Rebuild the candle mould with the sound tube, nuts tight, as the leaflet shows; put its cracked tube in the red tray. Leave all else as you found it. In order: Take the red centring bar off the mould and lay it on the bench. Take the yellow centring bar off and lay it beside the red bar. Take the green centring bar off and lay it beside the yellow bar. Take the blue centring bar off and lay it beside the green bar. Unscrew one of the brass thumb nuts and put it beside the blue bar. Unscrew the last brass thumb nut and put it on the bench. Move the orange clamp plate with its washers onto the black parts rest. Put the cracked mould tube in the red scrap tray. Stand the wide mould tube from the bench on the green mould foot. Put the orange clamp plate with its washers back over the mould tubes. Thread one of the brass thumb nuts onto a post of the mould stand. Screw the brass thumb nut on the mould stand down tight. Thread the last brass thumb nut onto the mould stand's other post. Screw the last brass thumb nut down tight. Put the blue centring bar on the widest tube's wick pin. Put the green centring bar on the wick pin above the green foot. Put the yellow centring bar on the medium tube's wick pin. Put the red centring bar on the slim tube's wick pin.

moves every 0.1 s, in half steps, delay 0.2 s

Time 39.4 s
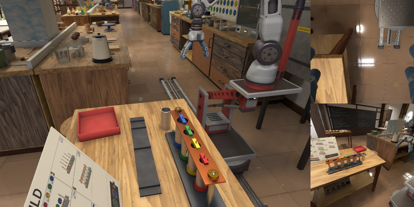C529 R556587554500600500598500517126t518426647i518574647m482574647r482426647e633471536

hold
B501500497
B504500489
B509500477
B514500465
B518501455
B522501446
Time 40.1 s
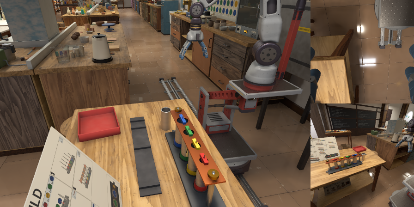C529 R554587556500600500599500513126t518426647i518574647m482574647r482426647e631471535

B525502438
B527504431
B528505426
B528507422
B527509421
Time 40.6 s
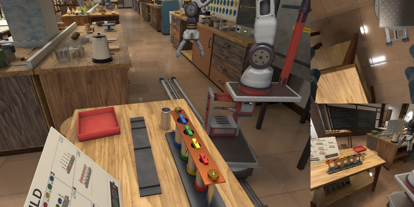C529 R550587563500600500600500490126t518426647i518574647m482574647r482426647e621471526

B526509421
B525510423
B522512427
B519512433
B516510440
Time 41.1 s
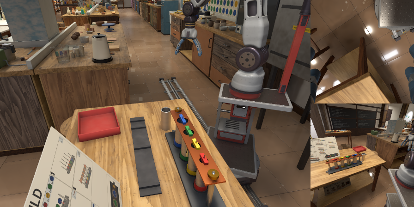C529 R551587576500600500591500460126t518426647i518574647m482574647r482426647e605471519

B513509449
B509508458
B507506468
B504503480
B502502491
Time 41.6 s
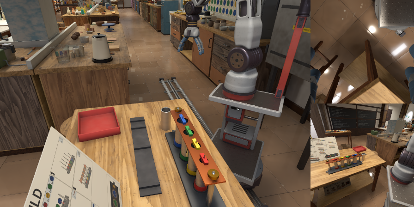C529 R556587585500600500583500445126t518426647i518574647m482574647r482426647e600471519

hold
hold
hold
hold
R491500485500494500500t500503500i500497500m500497500r500503500
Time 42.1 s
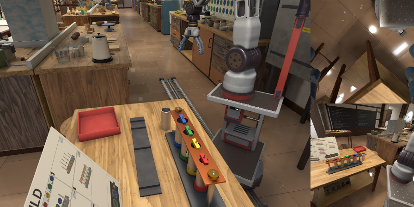C529 R556587586500600500582500442126t518426647i518574647m482574647r482426647e598471519

R477500465500484500500t500506500i500494500m500494500r500506500
R461500441500472500500t500509500i500491500m500491500r500509500
R450500422500464500500t500510500i500490500m500490500r500510500
R441500402500454500500t500509500i500490500m500490500r500510500
R436502390499446502500t500507500i500490500m500490500r500510500
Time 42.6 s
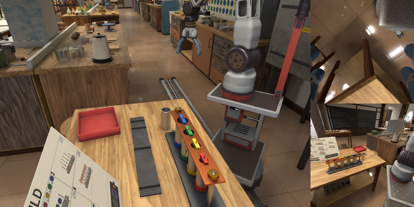C529 R550587577500600501589500455115t518434647i518565647m482565647r482435647e599471516

R438502384499440502500t500505500i500489500m500489500r500511500
R440502380497438501500t500505500i500489500m500489500r500511500
R445500376497436501500t500506500i500489500m500489500r500511500
R449500377497436501500t500507500i500489500m500489500r500511500
R453500374497434501500t500508500i500489500m500489500r500511500
